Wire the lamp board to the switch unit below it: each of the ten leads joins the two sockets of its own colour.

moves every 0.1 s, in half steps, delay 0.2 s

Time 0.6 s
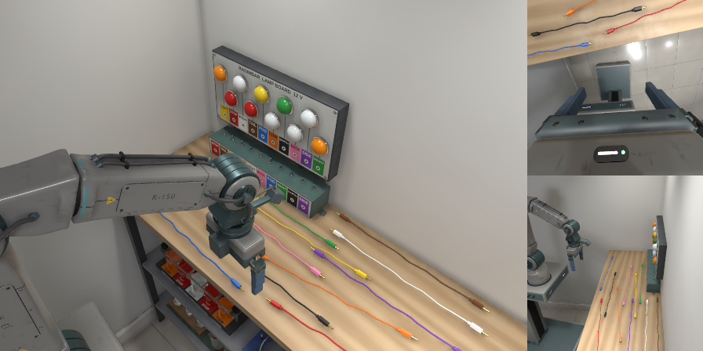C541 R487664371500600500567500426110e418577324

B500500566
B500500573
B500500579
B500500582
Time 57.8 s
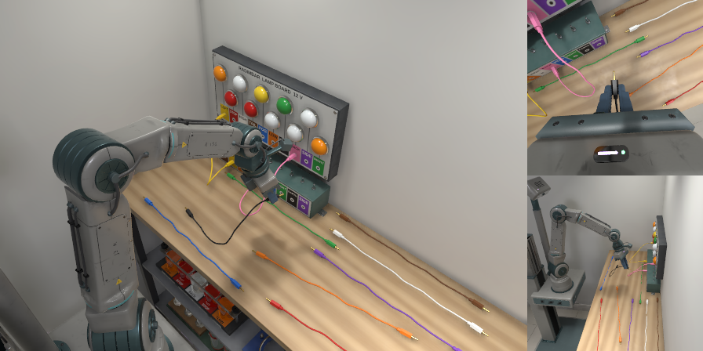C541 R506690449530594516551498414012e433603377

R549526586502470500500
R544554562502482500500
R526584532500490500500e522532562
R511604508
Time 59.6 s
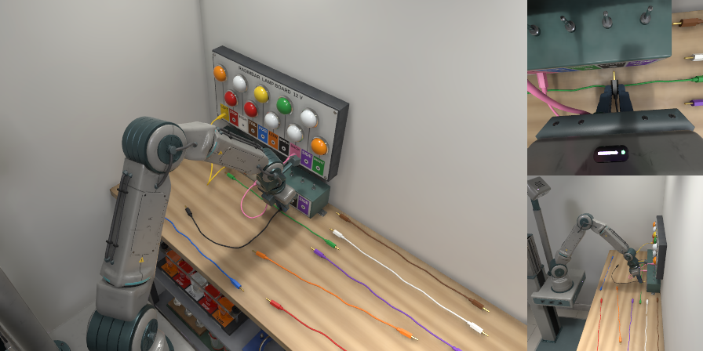C541 R515727471524594524574498433012e447620411

R506500509
R509500508
R509500508502500500500
R508500510
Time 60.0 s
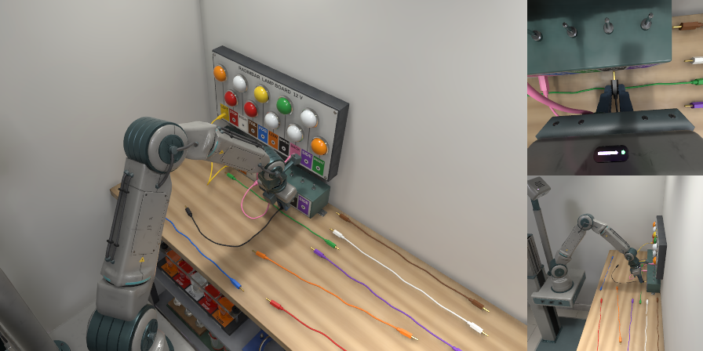C541 R517727472524594524574498433012e447620412

R510500510
R510500510
R510500510
R512498511503500496500
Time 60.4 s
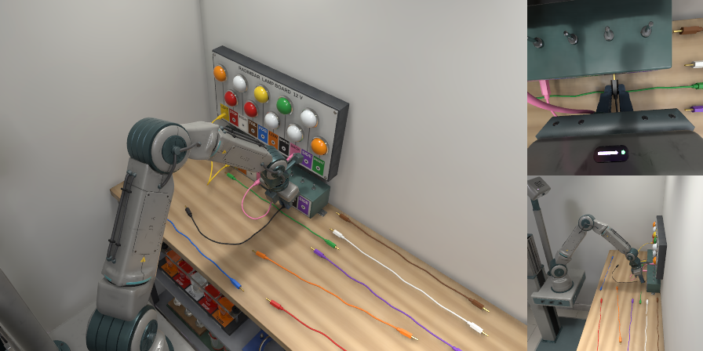C541 R518727474523594525574499433012e448621413

R512498511
R515498515505500495500
R517496516507502495500
R519496518508502493500
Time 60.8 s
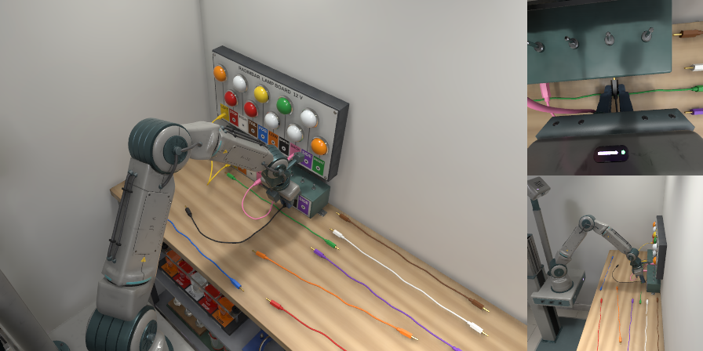C541 R519727474523594524575499433012e449622414

R519496518508500493500
R519494518508500491500
R517494518508500493500
R514496513505500495500
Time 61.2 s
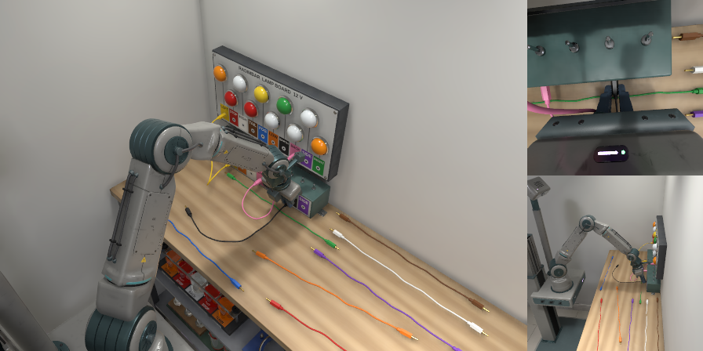C541 R519727475524593526575499433012e450623414

R510496510503500496500
R507496508502500498500
R505498503500502500500
R502498500498502502500
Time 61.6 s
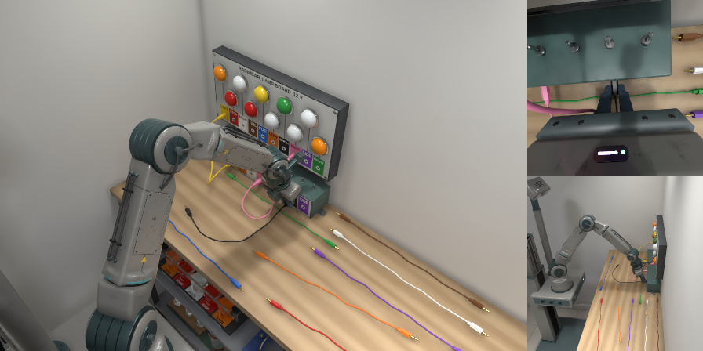C541 R519727475525593526575499433012e449622414

hold
hold
R502498500500500500500
hold
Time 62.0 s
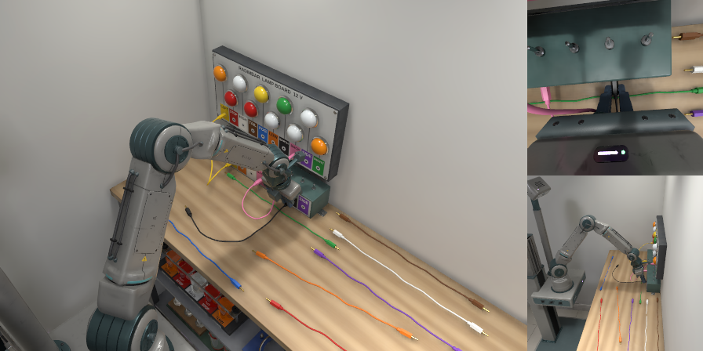C541 R519727475524594525574499433012e449622414

hold
R502498500500500500515
hold
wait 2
R492490490
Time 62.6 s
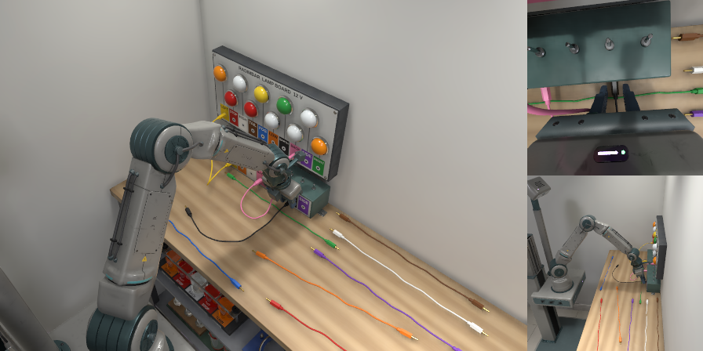C541 R520726475524594525574499433027e449622414

R479470475
R457450454497500504500
R436442437492500507500e448450438
R421448428490492508500e449450430
R414462433488474510500e463456425
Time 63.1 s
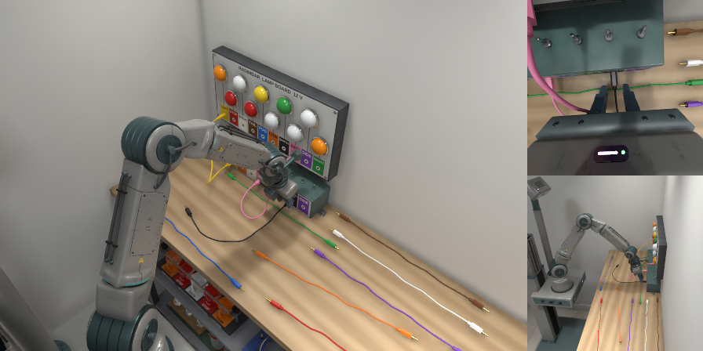C541 R515721471523594524574499433027e446618409

R416474443488458510500
R420486461489448506500
R421494477493442503500
R424500490500438500500
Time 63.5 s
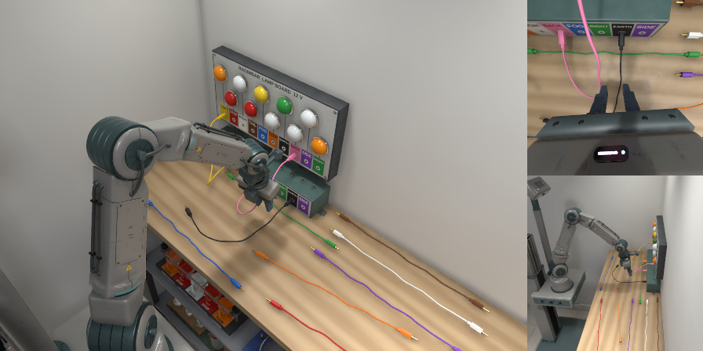C541 R499713458515597520584499445027e438609394

R428504501504438501500
R433506508508440500500
R434510515512442501500
R435510517518442502500
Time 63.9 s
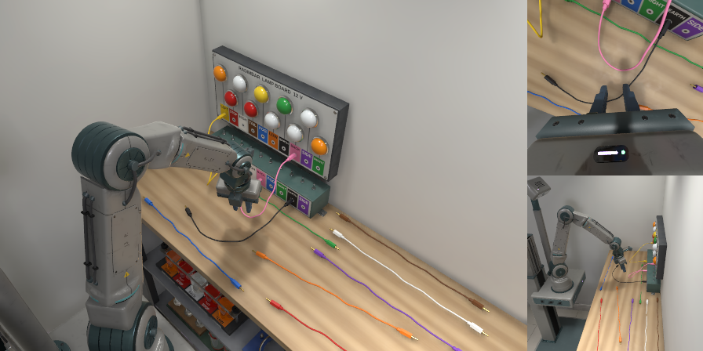C541 R484713455505597523599499484027e437605385

R434508521520442504500
R431506524523444507500
R422508529526450512500
R411510532530458514500
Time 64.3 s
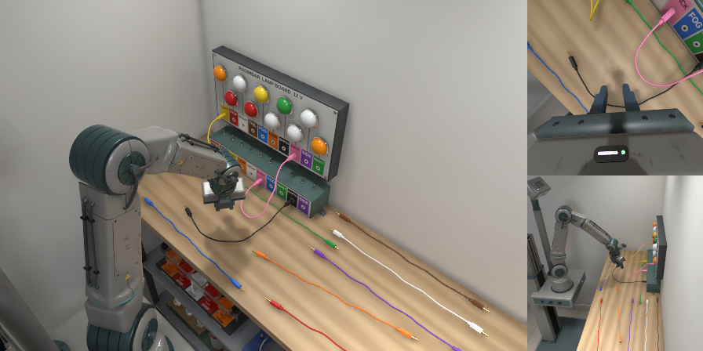C541 R471715459493594533597499524027e437605382

R405518535526470514500
R407530536520486510500
R424544529513496507500
R454550517
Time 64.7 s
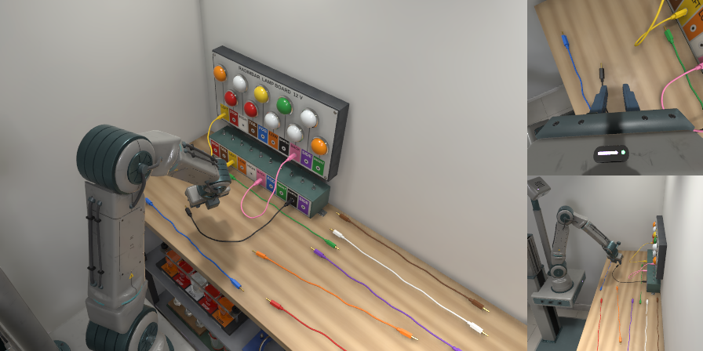C541 R454717466474586545586499551027e440605383

R480540508502500502495e505514536
R493522503
R498506500500500500500
R500500498
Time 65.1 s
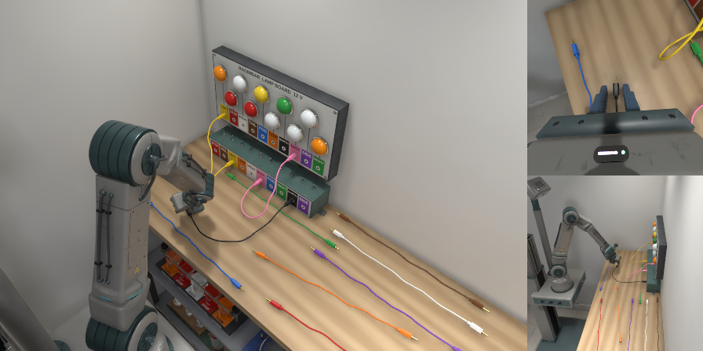C541 R443726470471582549585499553022e441608391

hold
hold
R502508502500508500500
R504518503500512500500
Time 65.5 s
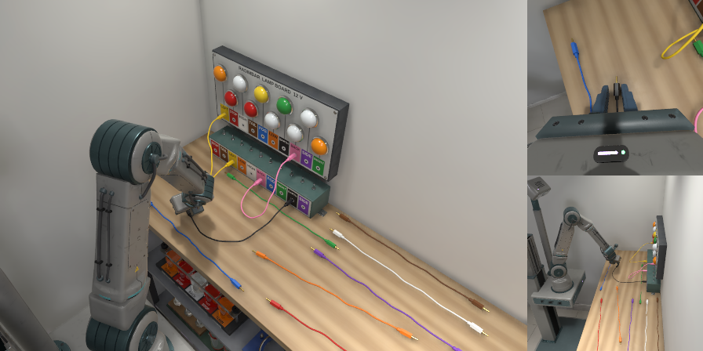C541 R442727470471582549585499553022e441608392

R504526503500510500500
R502528500
R500522500
R500514500
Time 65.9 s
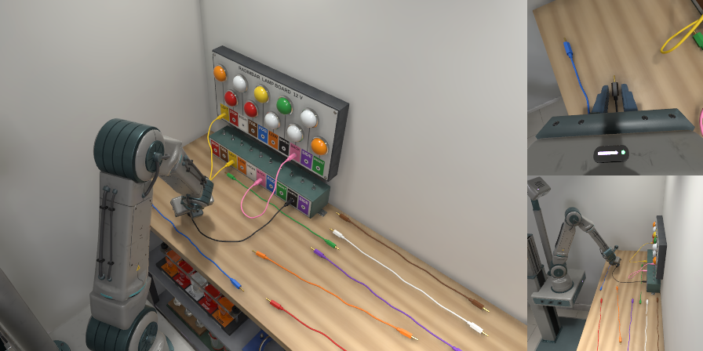C541 R443730471474582550588499548022e442609393

R500504500
hold
hold
R500500500500500500478
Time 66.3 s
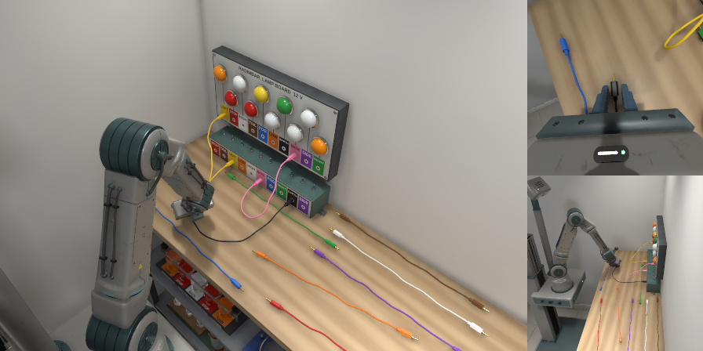C541 R443733471474582551588499547022e443610396

hold
hold
hold
hold
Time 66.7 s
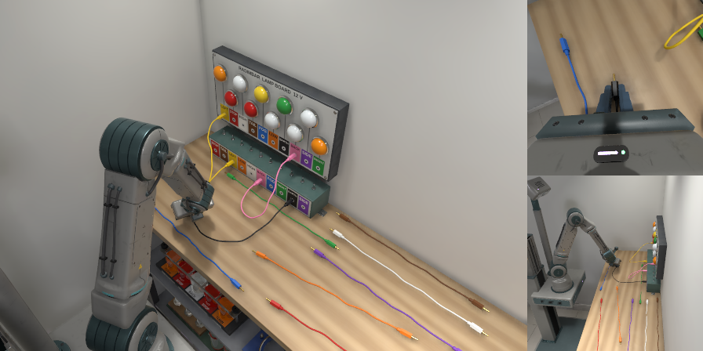C541 R443733471474582551588499547012e443610396

hold
R502472500
R504442501
R508408500
R514392501500502500500
R528384504500506500500
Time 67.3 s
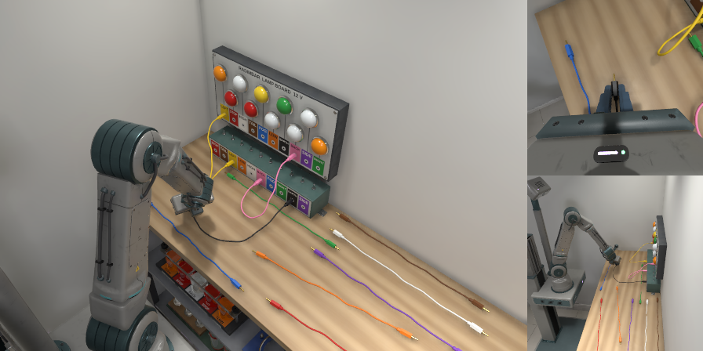C541 R443725471474582551588499547012e441608392

R540384504500514500500
R558392508500530500500
R572402509500544500500
R581420513500554500500
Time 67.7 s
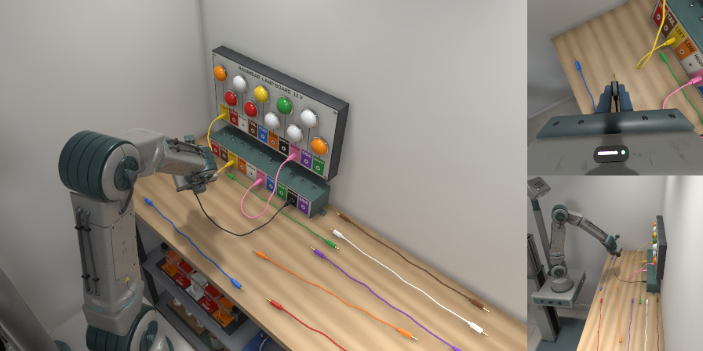C541 R450702471478582552591499541012e436603376

R587438516500556500500
R590458521500558500500
R593472524500558500500
R592486530500558500500
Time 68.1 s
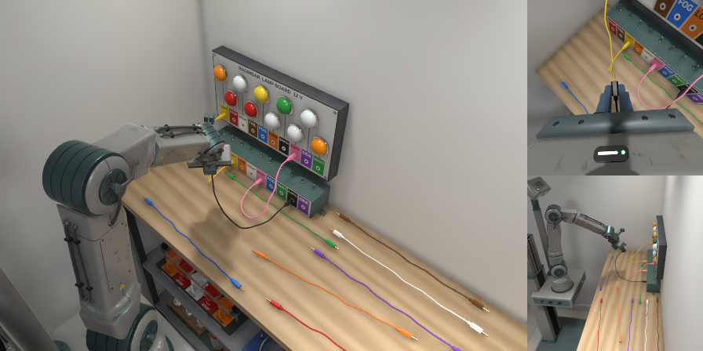C541 R466687474498582557600499506012e433602368

R593498536502558500500
R591514542502558500500
R592528546500558500500
R589538553500554500500e501530602
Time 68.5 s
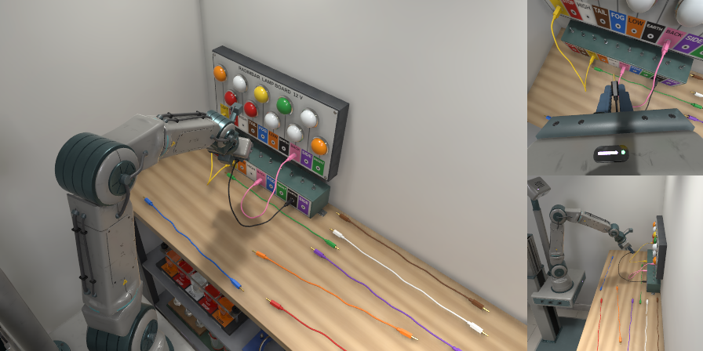C541 R485685480520582554594499467012e435603374

R582544556500546500500
R567538553500532498500
R554530544500518498500
R536516532502508500500
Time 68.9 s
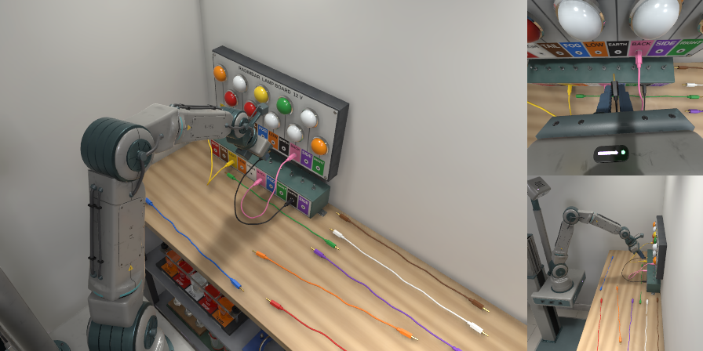C541 R502692490537582544578499437012e437608393

R524508523
R512502513
hold
hold
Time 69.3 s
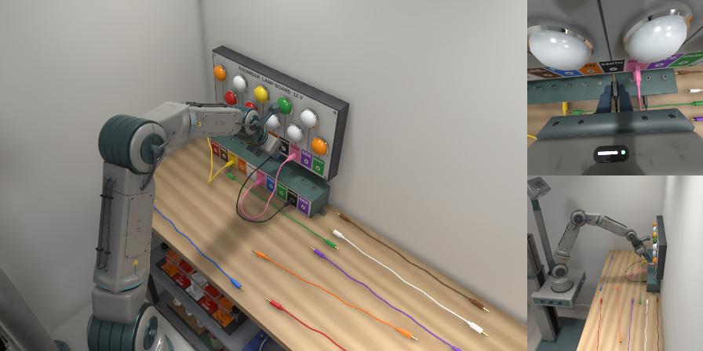C541 R509695496540582542574499433012e439614404

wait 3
R501500504
R505498507
R508500510
R509500508
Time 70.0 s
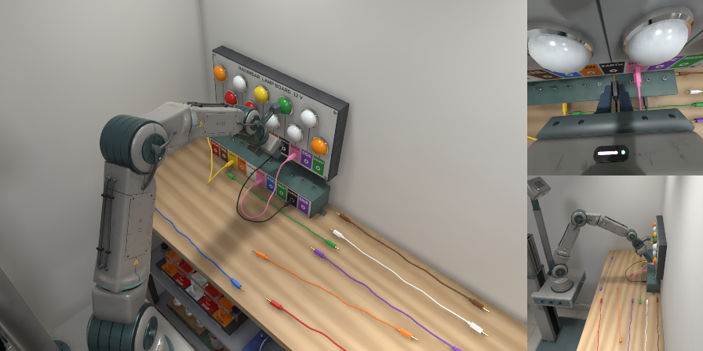C541 R509695497539582542574499433012e440614404

R509500508
R508498510
R508498510
R510498512
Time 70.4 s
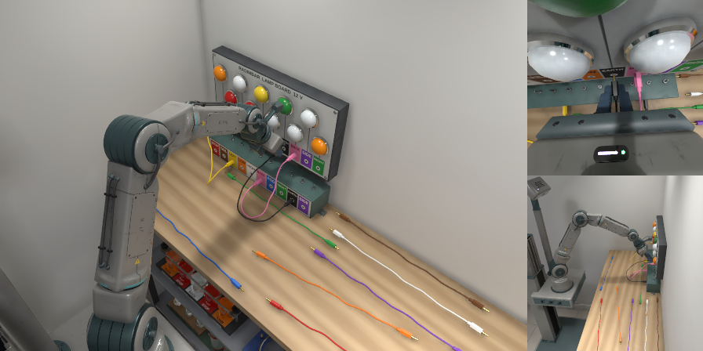C541 R511695498539582542574499433012e441615406

R512500513503500496500
R510498512
R514498513505500495500
R515498515
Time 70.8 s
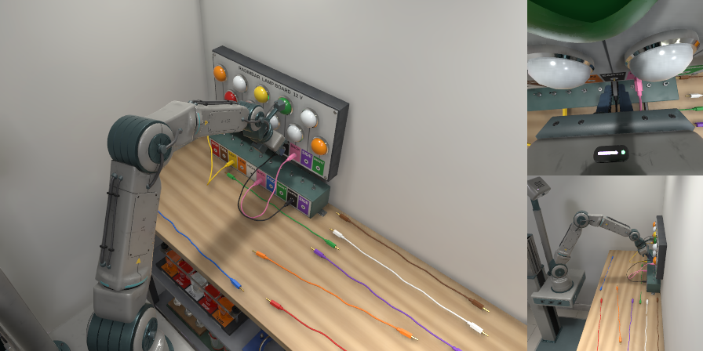C541 R512695500539582541574499433012e442616408

R517498518507500495500
R519496518508500493500
R519496518
R521496519508500493500
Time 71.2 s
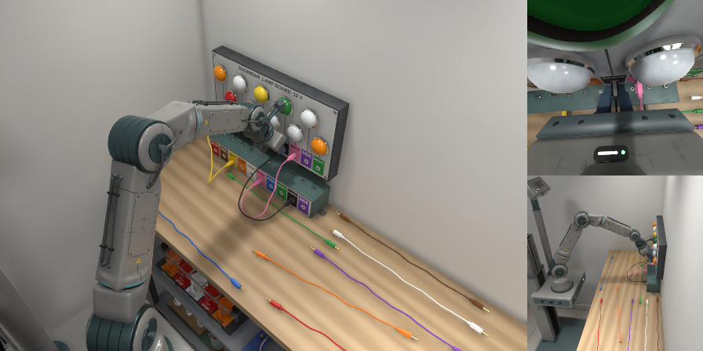C541 R513695501540581542574498432012e442617408

R519496518
R515496515507500495500
R510498510505500497500
R507498508502500498500
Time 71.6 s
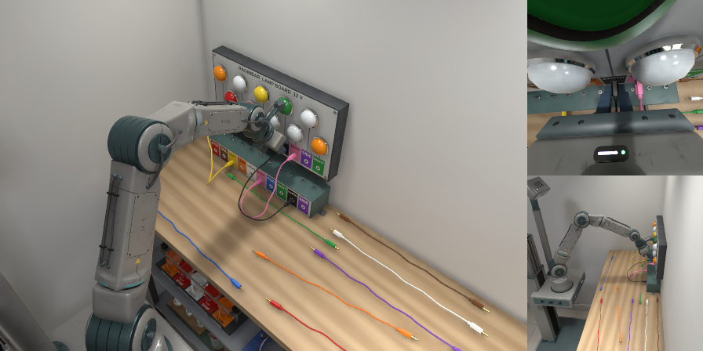C541 R513695501541581542574498433012e442617409

R503498505500500500500
R502498502500500502500
hold
R502500502500500500500
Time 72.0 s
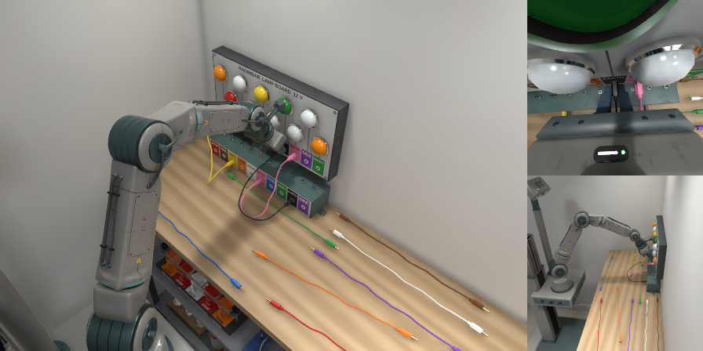C541 R513695501540581542574498433012e442617408

hold
hold
R500500500
hold
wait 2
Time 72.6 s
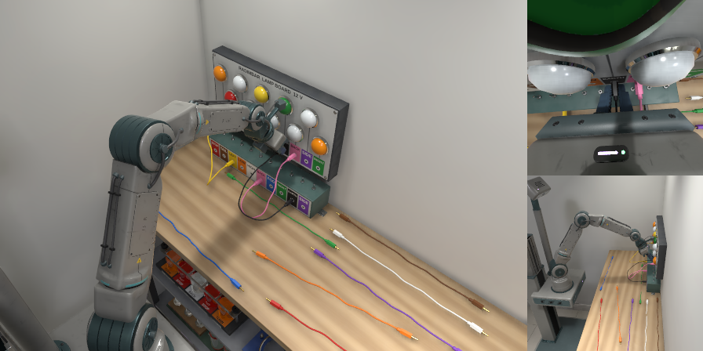C541 R513695501540582542574498433012e442617408

R500500500500500500515
hold
hold
hold
R498492491
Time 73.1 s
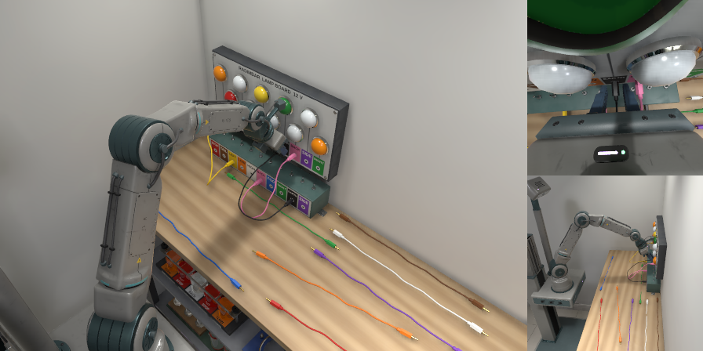C541 R513695501540582542574498433027e442617408

R491476474500498500500
R490456449498492502500
R500442422495480505500
R518440404488468508500
R532448394481458512500
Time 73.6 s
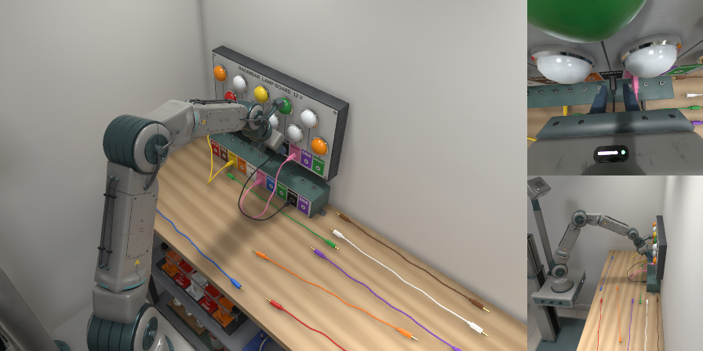C541 R511691496539582542575498434027e441613403

R540458396477452513500
R545468401475448513500
R548476406476446509500
R550486410476444507500
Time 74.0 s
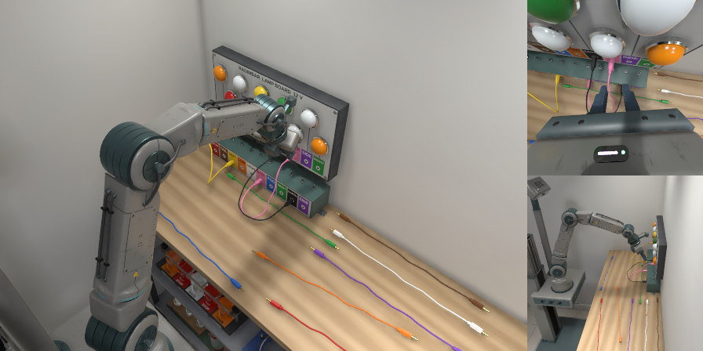C541 R516680476522589540590498456027e447608387

R552498411479444504500
R553512411483442503500
R553530413488442499500
R550552419494442499500
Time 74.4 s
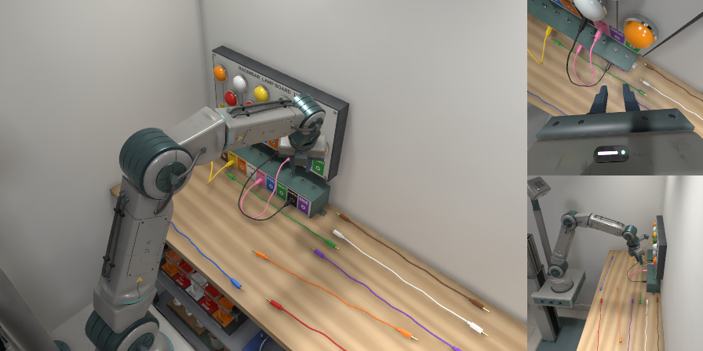C541 R526677457504595530600499493027e456609384

R543574429500440500500
R535596442504440503500
R528610455507442504500
R519618467509446506500e565538510
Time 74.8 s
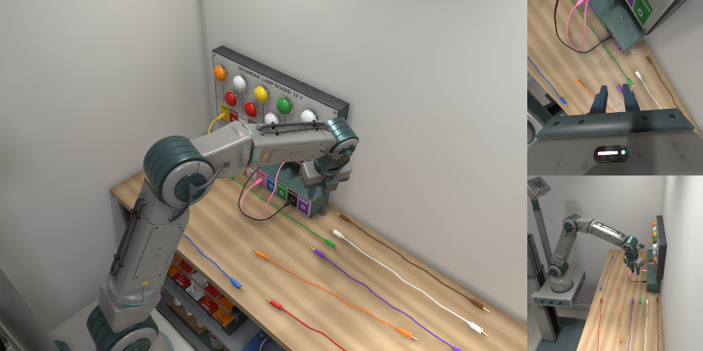C541 R535687440492597524594499533027e466612383

R513618476509452506500
R507612487505460503500
R502598492504472503500
R499576496502484500500
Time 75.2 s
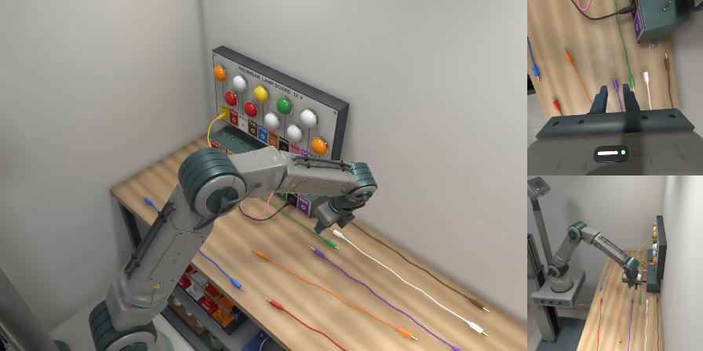C541 R540710433479595524575500566027e479619384

R500554498500492500495
R500526498
R500508500
hold
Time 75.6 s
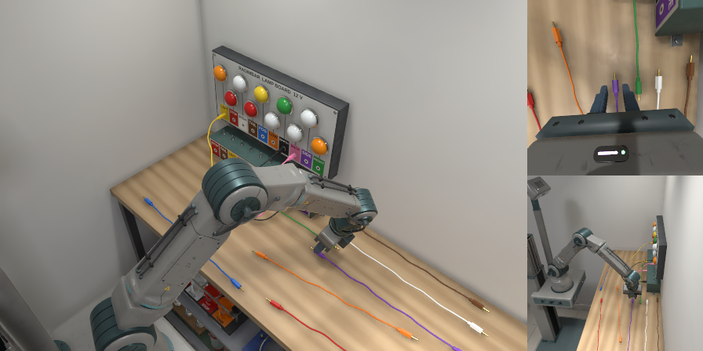C541 R540726432475594522565500576022e487626386

hold
hold
R500508500500504500500
R500518500500506500500
R500528500
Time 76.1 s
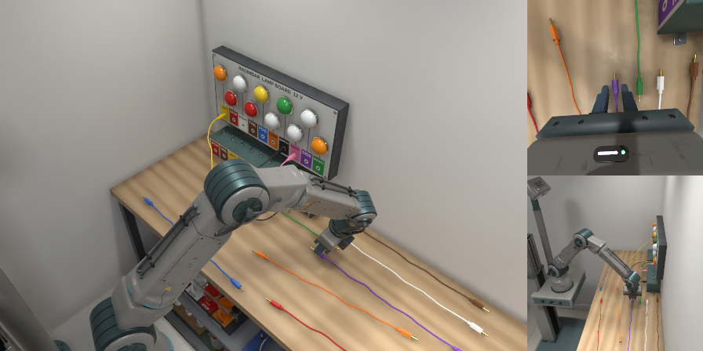C541 R540727432475594521565500576022e487626386

R500528500
R500522500
R500512500
R500504500
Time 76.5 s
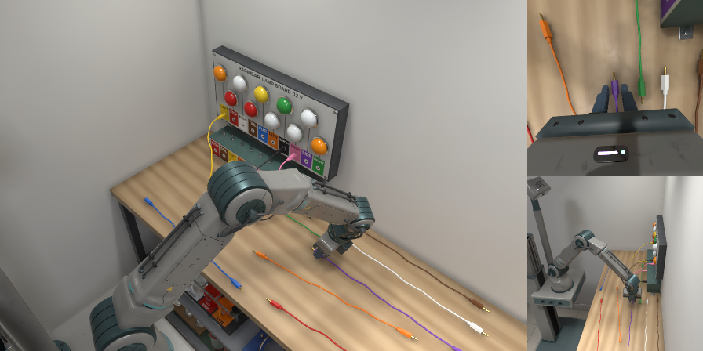C541 R540732432475594522567500574022e489628387

hold
R500500500500500500478
hold
hold
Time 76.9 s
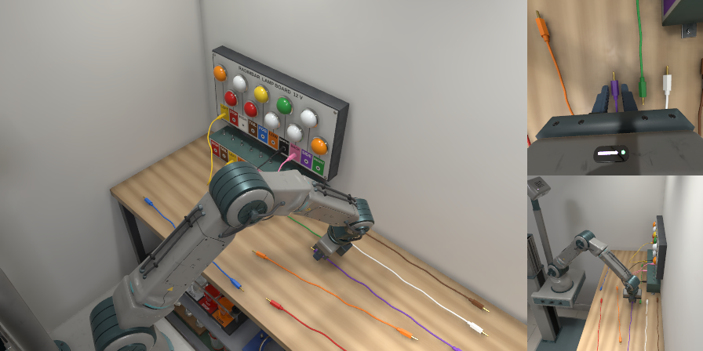C541 R540734432475594522567500574022e489629387

R500500500
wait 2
R490472508
R478444518
R451426539
